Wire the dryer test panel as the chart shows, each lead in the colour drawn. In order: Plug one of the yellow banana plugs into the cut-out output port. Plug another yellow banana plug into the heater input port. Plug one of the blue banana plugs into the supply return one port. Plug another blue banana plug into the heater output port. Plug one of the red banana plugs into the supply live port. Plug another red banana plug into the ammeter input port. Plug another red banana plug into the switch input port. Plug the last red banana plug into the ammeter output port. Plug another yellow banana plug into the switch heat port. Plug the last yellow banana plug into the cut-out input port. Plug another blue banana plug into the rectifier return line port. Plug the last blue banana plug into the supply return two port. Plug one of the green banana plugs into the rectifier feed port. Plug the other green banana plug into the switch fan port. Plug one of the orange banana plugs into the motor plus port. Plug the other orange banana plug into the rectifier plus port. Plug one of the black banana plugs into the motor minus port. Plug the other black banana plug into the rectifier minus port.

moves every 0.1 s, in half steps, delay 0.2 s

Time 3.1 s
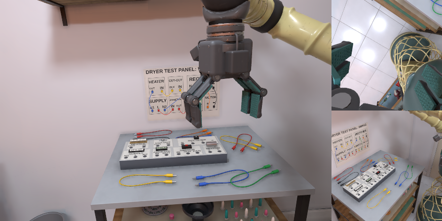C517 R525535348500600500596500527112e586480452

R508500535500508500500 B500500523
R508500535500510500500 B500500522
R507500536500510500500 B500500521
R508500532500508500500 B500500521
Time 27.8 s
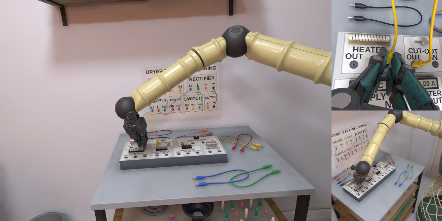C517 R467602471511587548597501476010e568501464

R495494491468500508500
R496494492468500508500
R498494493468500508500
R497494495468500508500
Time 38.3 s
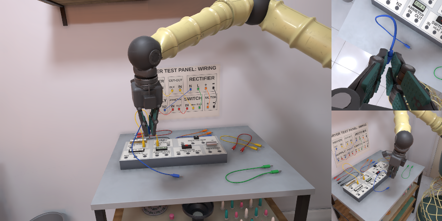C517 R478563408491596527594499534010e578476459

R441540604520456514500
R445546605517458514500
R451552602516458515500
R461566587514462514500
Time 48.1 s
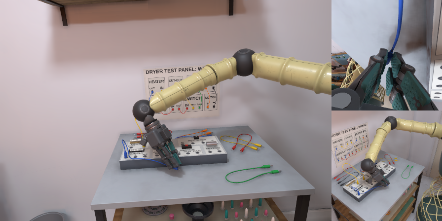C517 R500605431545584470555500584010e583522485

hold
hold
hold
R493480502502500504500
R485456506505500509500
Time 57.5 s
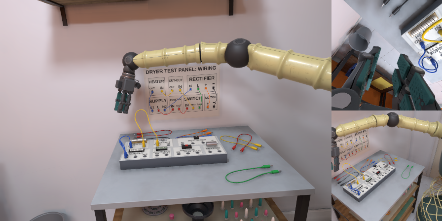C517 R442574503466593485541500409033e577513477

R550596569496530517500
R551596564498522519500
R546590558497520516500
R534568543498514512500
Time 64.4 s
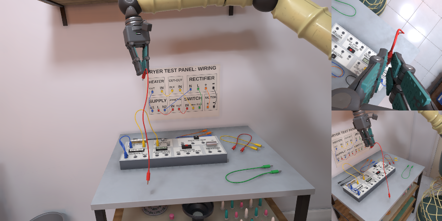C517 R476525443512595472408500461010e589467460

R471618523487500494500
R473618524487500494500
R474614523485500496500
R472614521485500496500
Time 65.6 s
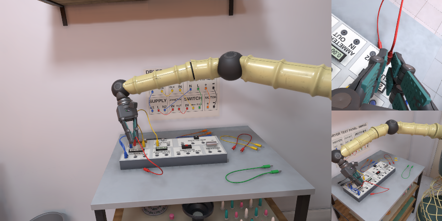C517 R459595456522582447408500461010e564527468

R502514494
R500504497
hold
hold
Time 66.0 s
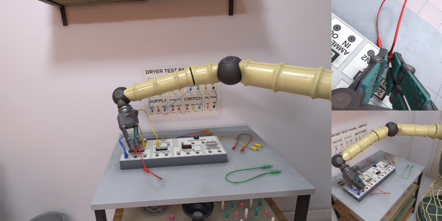C517 R460600455522582447408499461010e564529469

hold
hold
hold
hold
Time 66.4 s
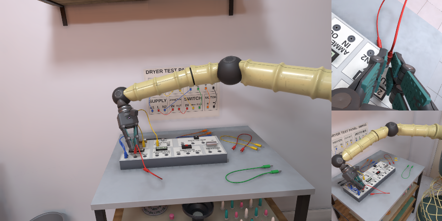C517 R459600455522582447408499461010e564529469

hold
hold
hold
hold
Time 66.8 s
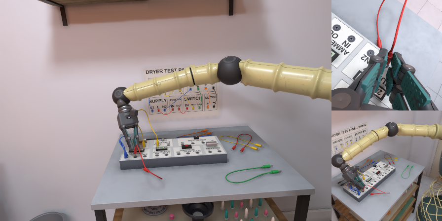C517 R459600455522582447408499461010e564529469

hold
hold
hold
hold
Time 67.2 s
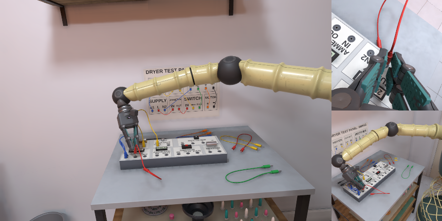C517 R459600455522582447408499461010e564529469

R501506496
R502512494
R502510494
R501506496
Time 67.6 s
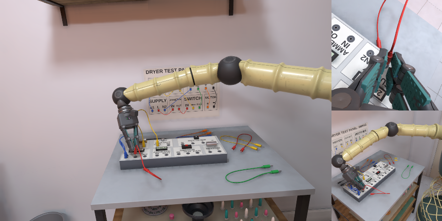C517 R460601454522582447408499460010e564529469

R501504496
R501504496
R501504498
R500506500
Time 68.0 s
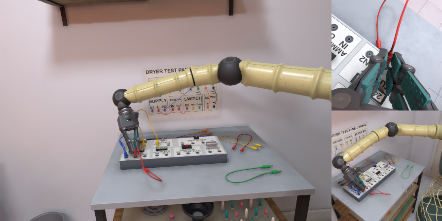C517 R460602453522582447408499461010e564529469

hold
R500504500
hold
hold
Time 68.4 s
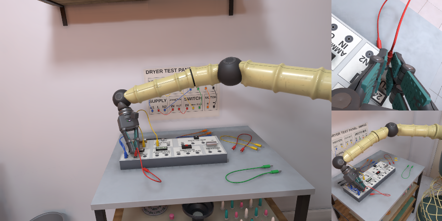C517 R460602453522582447408499461010e564530469

hold
hold
R499500502513500506500
R496496505525500510500
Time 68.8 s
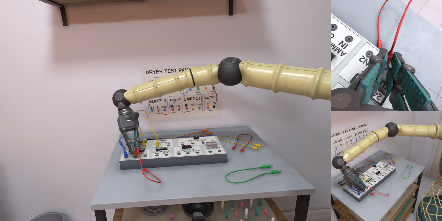C517 R460602453522582447408499461010e564530469

R497494507531502512500
R498494509528502513500
R498494509528500513500
R497494507528500513500
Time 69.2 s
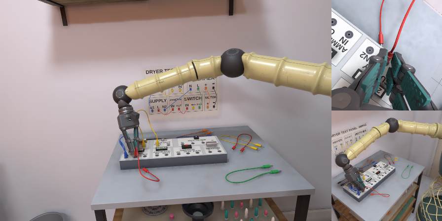C517 R459601454515592465408500461010e567519470

R495494506530500511500
R496494505530500511500
R499494502530500514500
R498494499530500514500
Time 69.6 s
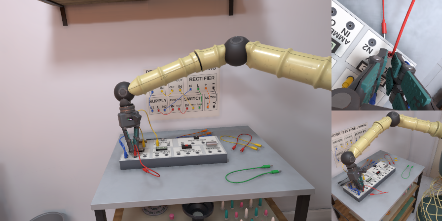C517 R458600456506599485408500461010e570507469

R500494497528500513500
R501494496527500511500
R501502498518500507500
R500508500
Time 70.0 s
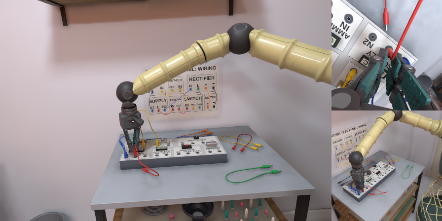C517 R459599455496600507408499461010e571496465

R499514502
R499518502
R500520500
R500522500
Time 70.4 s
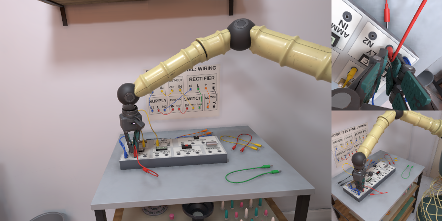C517 R458600455496599509408499461010e571495464

R500518500
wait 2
R498510499
R498504499501500498515
hold
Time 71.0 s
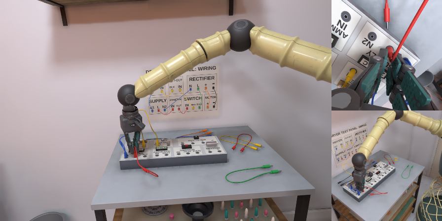C517 R459601455495599509408499461010e570496464

hold
R501498498
R501494498
R501478498
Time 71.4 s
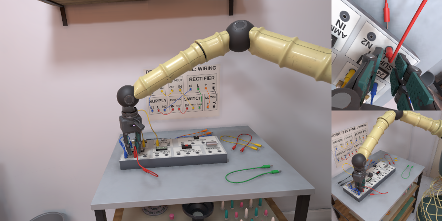C517 R458602455496599510408500461025e570496464

R501462498502500501504
R504450495503498503500
R505450491503496503506e512460489
R507462488506494502500e510462488
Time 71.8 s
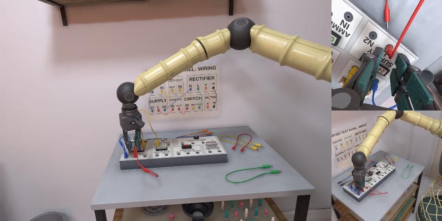C517 R459596455495599511408500461029e572492463

R510474485507494503500
R524482473515490507500
R534482461521484509500
R532488461516486508500
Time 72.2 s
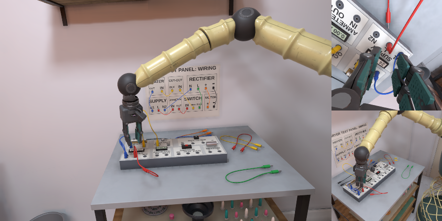C517 R461589452492598515410499457032e575482460

R520498472512490507505
R521512474514488509500
R532524461518484512500
R538544451525480517497
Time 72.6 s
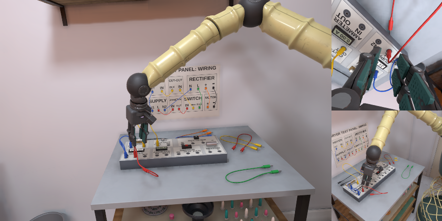C517 R467587445483595526415499448036e578472455

R538568451526478519500
R529568464520484514500
R519550480511490509500
R511524493
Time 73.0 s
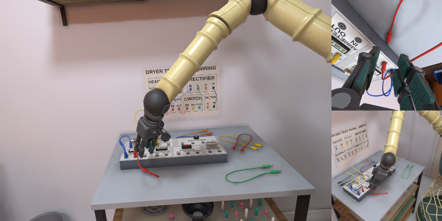C517 R474599435467586539424500435034e573465440

R504508498502498501500
hold
hold
hold
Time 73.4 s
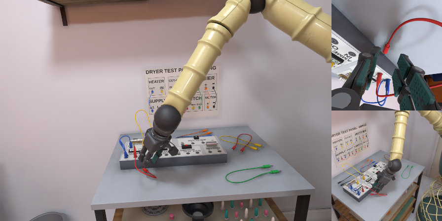C517 R476603433463584540426500433034e572465439

hold
hold
hold
hold
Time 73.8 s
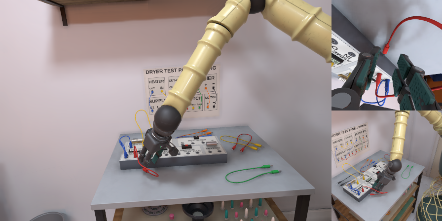C517 R476603433463584540426500433034e572465439

R500514503500502500494
R501528506500502500487
R502538504500502500500e481520495
R502538501500502500500
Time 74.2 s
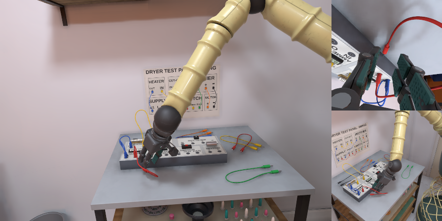C517 R476605434464584541425500434027e570467439

R500532500
R500524503
R500520503
R500514500500500500503
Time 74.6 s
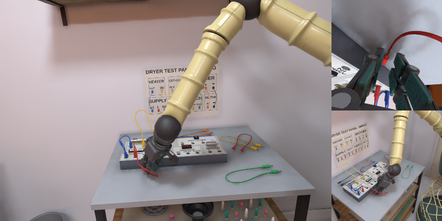C517 R476613434464584541425500434021e567471439

R498508499500500500503
R500506500500500500490
R500506500500500500490
R500506500500500500490
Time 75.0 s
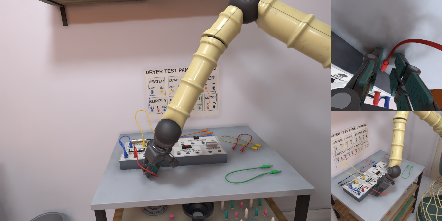C517 R476615435464584541425500434023e566472439

R498504499500500500487
hold
hold
hold
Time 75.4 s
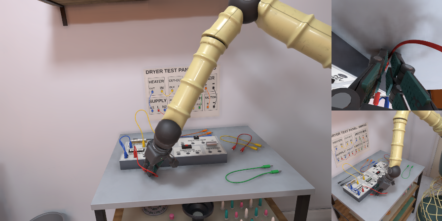C517 R476615434464584541424500434002e566472439

R501496493500502500500
R502490481500506500500
R504488473500514500500
R507492469500522500500
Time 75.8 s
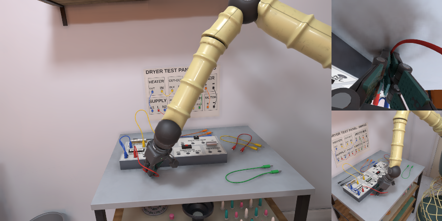C517 R476615433465584541424500435002e565472438

R507498469500528500500
R506500471500528500500
R504504473500520500500
R502508478500512500522
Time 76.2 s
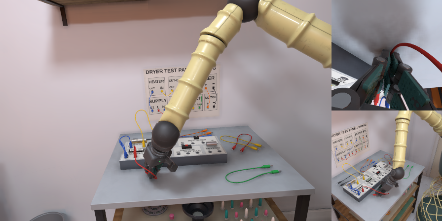C517 R478614427472584547414499449002e562472432

R502506488
R501502496
hold
R500496500
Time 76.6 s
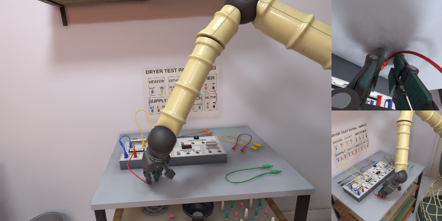C517 R478615423476584549410500456025e560473429

R499482502
R497468503500500500505
R493458512
R485460524500500500506
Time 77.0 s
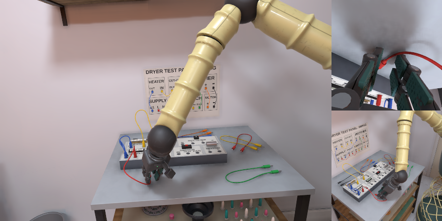C517 R478612423476584549410500456025e562471430

R482468529
R483478527
R490488515
hold
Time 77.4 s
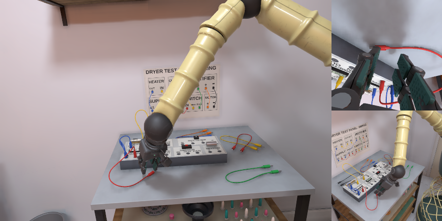C517 R475605428476584548410500456034e565469433

hold
hold
R502496501500512500500e493498484
R502494501500526500500
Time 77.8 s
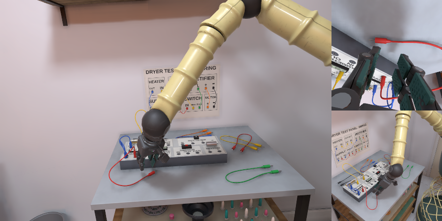C517 R474604430476584549410500456034e565469434

R502490504500542500500
R502490510501556498500
R502492510501560498500
R502496507500558500500
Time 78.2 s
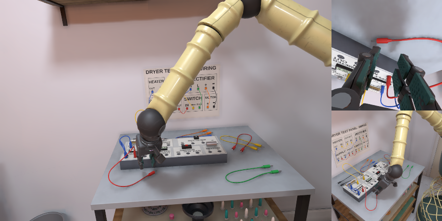C517 R475602431488584553402499479034e562470429

R502498507500544500500
R502498507500528500500
R502500504501522498500
R503500503501524498500
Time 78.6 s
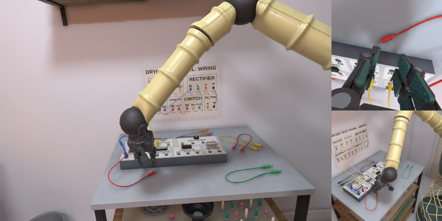C517 R475601432508584553401500516034e558475428

R502502504500538500500
R502504507500552500500
R502508510500560500500
R501510508500558500500
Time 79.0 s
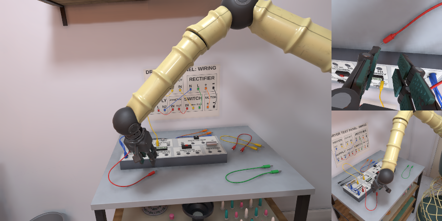C517 R476601433521584550408500539034e555480427

R501508506500546500500
R502506501500532500500
R501504498500516500500
hold
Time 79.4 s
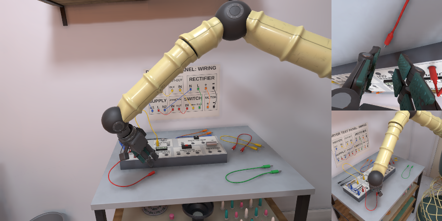C517 R476603435538584538430500571034e551486429

hold
R503514500500500500495
R505528497500500500490
R505538494500502500500
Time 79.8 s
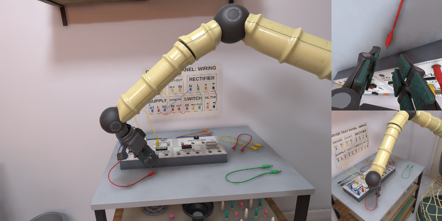C517 R476604435540584536433500574034e551488429

R503538493
R503532497
R500522500
R500516500
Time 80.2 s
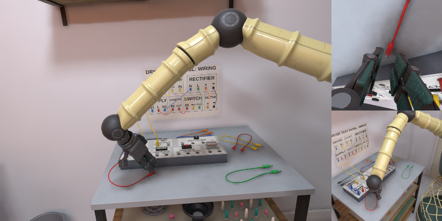C517 R477612433541584536434500575024e549492429

R501516498
hold
R500506500
R500506500500500500490
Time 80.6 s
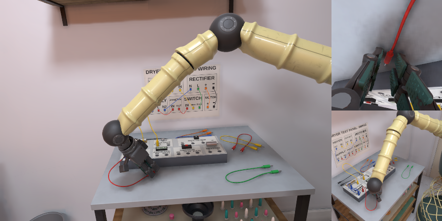C517 R477615434540584536434500575024e548494429

R500506500500500500490
R500506500500500500490
R502506501501500498484
hold
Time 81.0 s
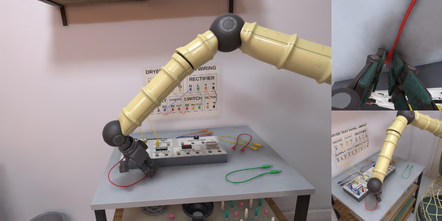C517 R477615433540584536434500575015e548494429

hold
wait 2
R502498501500500500500
R502484501
R500464500
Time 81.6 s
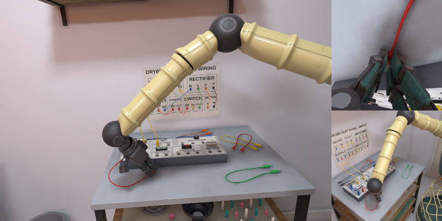C517 R477615434541584536434500575010e548494429

R498448499
R498448499
R500458500
R500474500
